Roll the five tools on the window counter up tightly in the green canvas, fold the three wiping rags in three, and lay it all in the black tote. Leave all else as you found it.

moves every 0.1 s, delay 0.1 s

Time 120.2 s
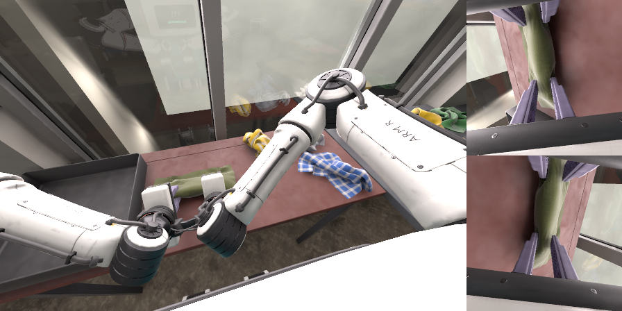C548 R485612314483570570484428568026e548537315 L456612307483569570516572433026e399540273 E486549

R503499492497500499500 L502499492496500499500
R502496492494500499500 L502495492494500499500e499491499
R502492492491500498500 L502492492492500498500e495486497
R502488492490500497500 L503488492490500497500
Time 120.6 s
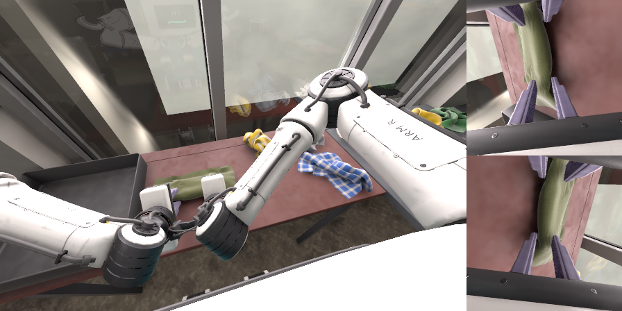C548 R486611310484574565483433572030e549537315 L457611303484574565517567428030e398538272 E486549

R502486492491500498500 L502486492490500497500
R501491495494500499500 L502491495
hold
L500500500
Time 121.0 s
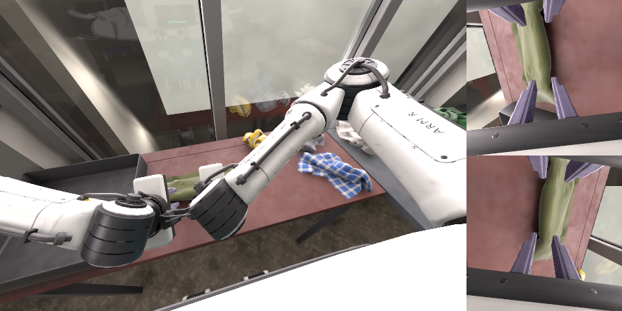C548 R487606307486582555481443580030e554533315 L458606300486582556520558421030e395532270 E486549

hold
R500499501500501500500 L499499500499499500500
R503497504497506502500 L496497502497494496500
R505495507493511504500 L493495504496488493500
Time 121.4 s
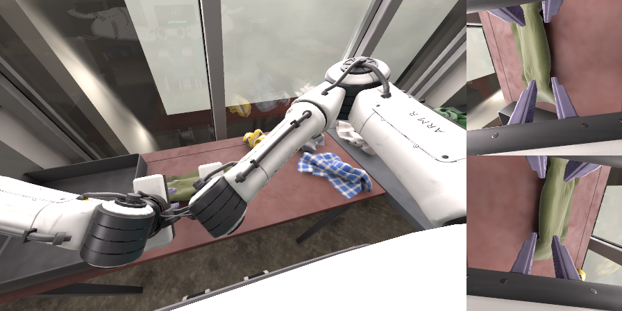C548 R487606307487582555481443580030e554533315 L458606300486582555520557420030e395532270 E486549

R506494508491514505500 L491494504495486491500
R506494508491515505500 L491494504494486491500
R506495508491515505500 L490494505494486491500
R506495509491514505500 L491495505495486492500
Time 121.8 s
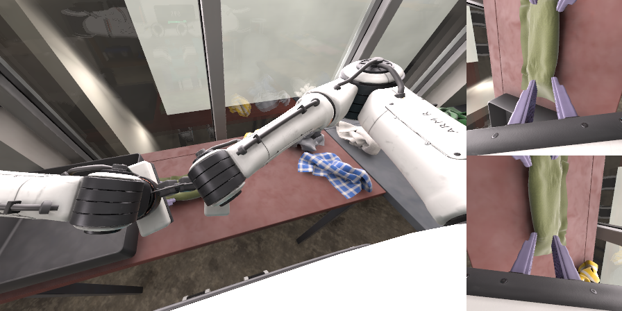C548 R489603310491588547501453588030e560534316 L454603302487588546542547422030e389532265 E486549

R505496508491514505500 L492496505495485492500
R503496508491514505500 L493497505495485491500
R502497508491514505500e512500499 L494497506495486491500e495502493
R501499508491514505500 L495498506494486492500e497499496
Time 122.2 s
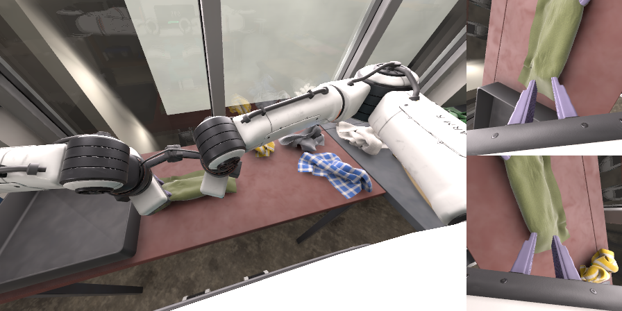C548 R491602314493593536524467591030e567535315 L451602304490593536564534431030e385532261 E486549

R501499508492514503500 L495499507494486494500e499497499
R501500508493514500500 L496500507495486496500e504500504
R500500508494514499500 L496501506494486497500e504501505
R500500508494514499500 L496500507494486498500
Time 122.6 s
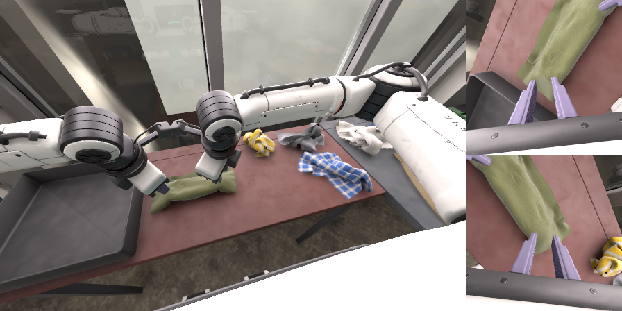C548 R492601318495597525545479587030e569536315 L449601307492596525580522444030e385532261 E486549

R500500508494514499500 L496500507494487498500
R500500508494514499500 L497500507494487498500
R500501508494514499500 L497500507494486497500
R499501508494514500500 L497500507494486497500
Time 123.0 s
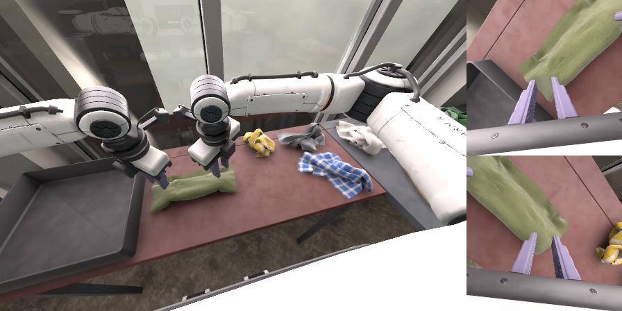C548 R492601321501599516563487577030e566536315 L447601310491599514591514461030e388532264 E486549

R499500508494514500500 L496501507494486498500
R499500508493514499500 L496501508494486498500
R499501508493513499500 L497500508495486498500
R499501508494513500500 L497500508495486497500
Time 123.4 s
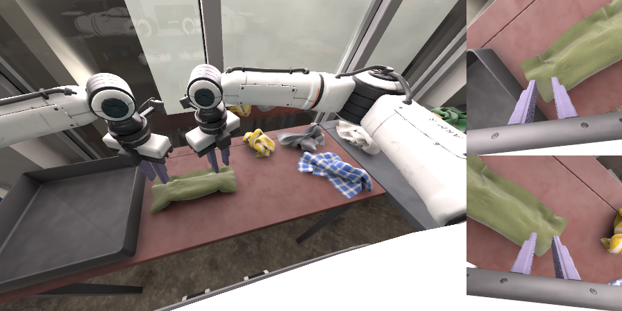C548 R492601325504600505578493562030e564538316 L446601313493600503598507480030e390533266 E486549

R499501508494514500500 L497501508494486497500
R499501509494514499500 L497501508494486498500
R499501509494514499500 L497501508494486498500
R498501509494514499500 L498501508494487497500
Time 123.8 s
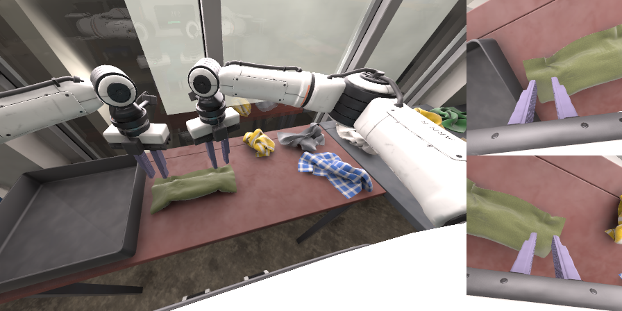C548 R491601328505600494589498545030e561539316 L444601317497600493600503501030e393534269 E486549

R498501509494514499500 L497502509494487497500
R498502508494513500500 L498502508495487498500
R499501505497508500500 L499501505497492499500
hold
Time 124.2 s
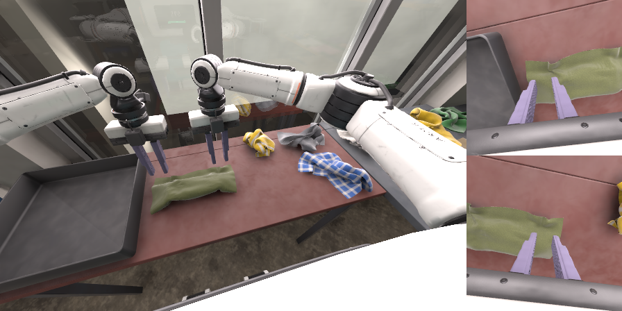C548 R490602332504599484597500526030e558540315 L443602320504599484598500522030e396536271 E486549

R500500500500500500500
R500500500
hold
R500501501501500500500 L499501501
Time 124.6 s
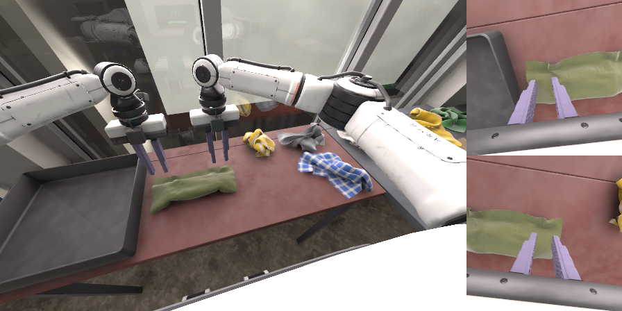C548 R490602333504598483597501523030e557541315 L443602321504598483597500524030e396536271 E486549

R503508505503500501500e507500500 L496508503503500501500e495500497
R507516509506500502500e514502500 L493516505506500502500e491502495
R509519509507500502500 L492519506507500502500e491504492
R507518507507500502496 L493518506508500502496
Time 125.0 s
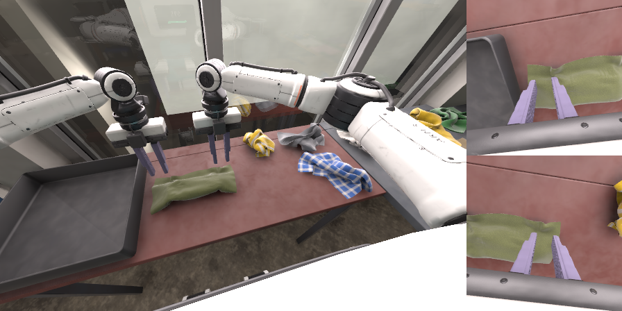C548 R492606335502599487597501523030e560541315 L442606322503599487597500524030e395537270 E486549

R504515506508500502500 L494516504508500502500
R503514504507500502500 L496514502507500501500
R502514502504500501500 L498514501504500501500
R501513501 L499513501
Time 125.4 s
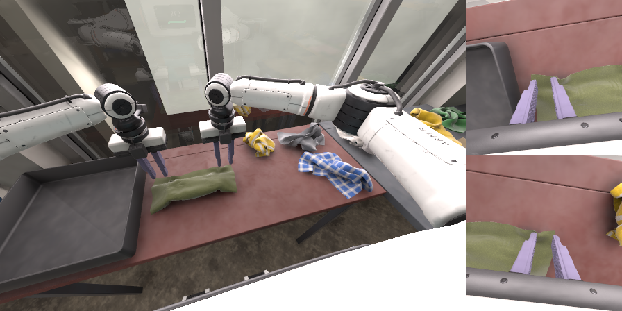C548 R494613337499600498597501524026e566544315 L439612324501600499597500524026e391539267 E486549

R500511500 L501511500
R500509500 L500509500
R500507500 L500507500
R500505500 L500505500
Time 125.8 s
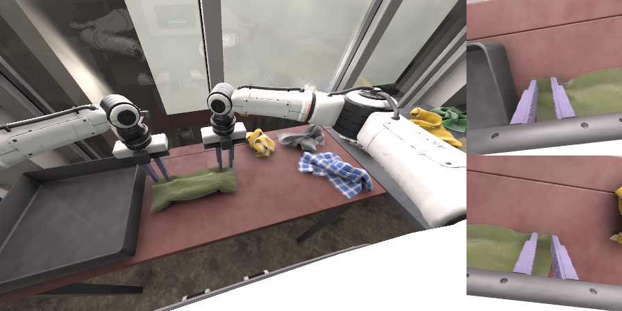C548 R494617337499600499597501523026e566546315 L439618324500600500597500524026e391541267 E486549

R500504500 L500504500
hold
L500502500
R500503499500500500495 L500502500500500500495
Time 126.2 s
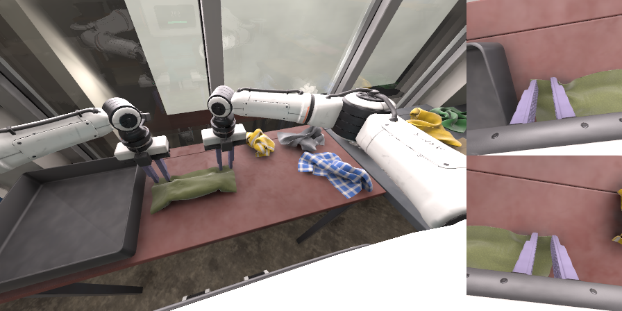C548 R494619338499600500597501523026e566547315 L439619324500600500597500524026e391542267 E486549

hold
hold
hold
hold
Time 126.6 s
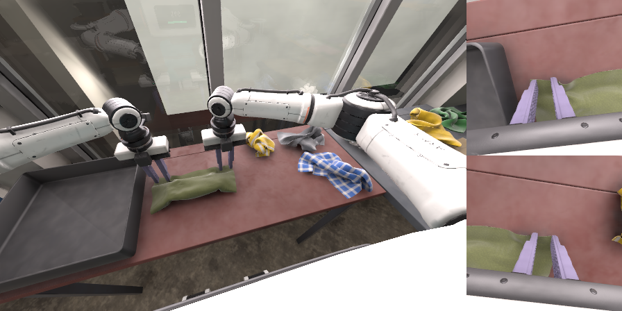C548 R494619338499600500597501523022e566547315 L439619324500600500597500524021e391542267 E486549

R500502500
R500502500500500500495 L500502500500500500496
hold
hold
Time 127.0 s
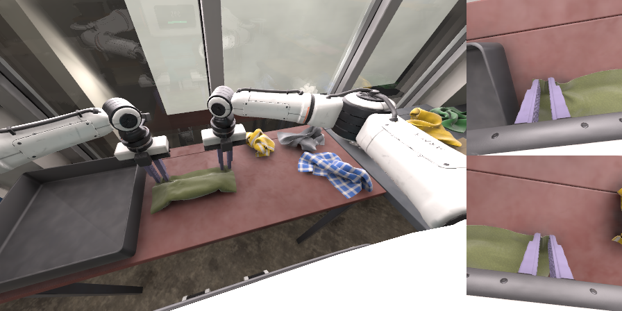C548 R494619338499600500597501523016e566547315 L439619324500600500597500524017e391542267 E486549

R500502500500500500496 L500502500500500500496
hold
R500502500499500500494 L500502500500500499493
R500502500499500500494 L500502500500500499493
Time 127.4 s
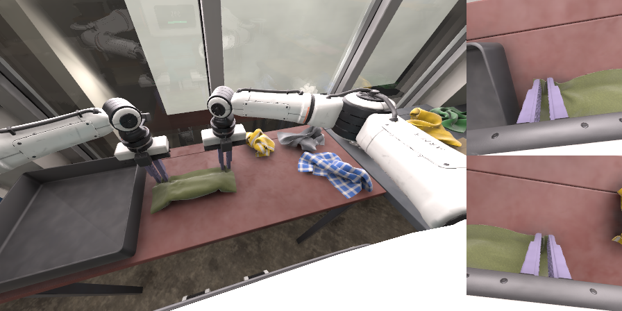C548 R494619337499600500597501524004e566547315 L439619324500600500597500524004e391542267 E486549

R500502500500500500495 L500502500499500500495
hold
hold
hold
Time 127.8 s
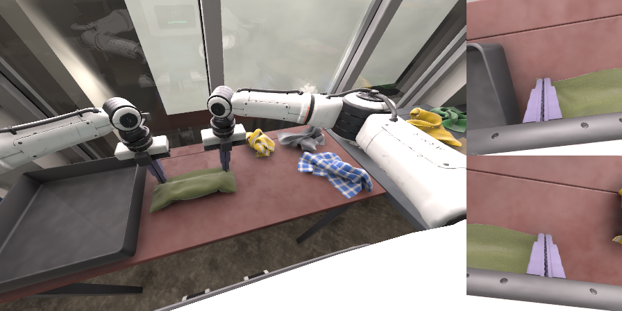C548 R494619337499600500597501524002e566547315 L439619324500600500597500523002e391542267 E486549

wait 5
R501498499 L500497499
R501492498 L500491498
R501486498 L501486497
R501483496 L501483495
R502479492 L502479492
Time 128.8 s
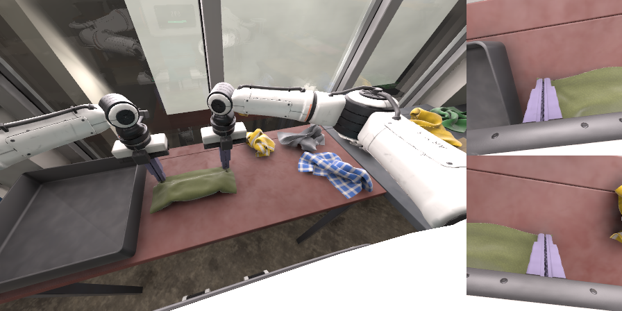C548 R495616337499600500597501523002e567546315 L439616323500600500597500523002e391541267 E486549

R503475489e505485501 L503475489
R505474484 L504473484
R505474480 L505474480
R506477476 L506477477e492486491
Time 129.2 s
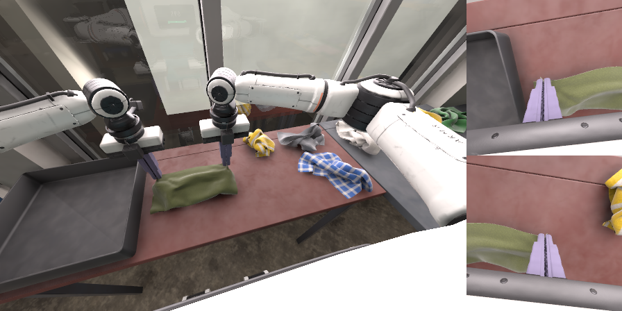C548 R496606332499600500597501524002e570541315 L440605318500600500597500523002e388536264 E486549

R507480474 L507481473
R508485470 L507485470
R508490468 L508490468
R508497467 L509497467
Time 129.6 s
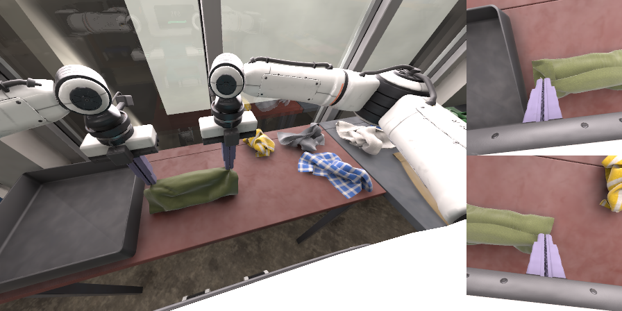C548 R499597320499600500597501523002e574537314 L443596307500600500597500524002e384531260 E486549

R509502467 L509502467
R509506467 L508505467
R508508468e504501499 L508508468
R508512470 L508512470
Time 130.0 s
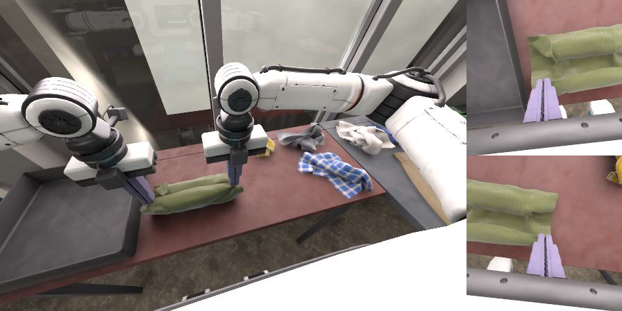C548 R502597305499600500597501524002e577538314 L447596292500600500597500524002e381532256 E486549

R507515472 L507516472
R506519475 L506519475e497505496
R505522478 L506522478
R505521482498500499500 L505521482499500500500
